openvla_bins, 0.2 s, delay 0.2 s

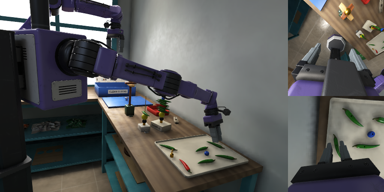R 364 215 867, 17 98 -7, -77 10 -62, 26. L -181 -285 1082, -6 97 23, 81 18 -56, 94. Base. Camera 426, 6 -97 -23

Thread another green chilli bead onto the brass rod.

128 129 128 128 128 128 69 128 128 128 128 128 128 255 128 128 128
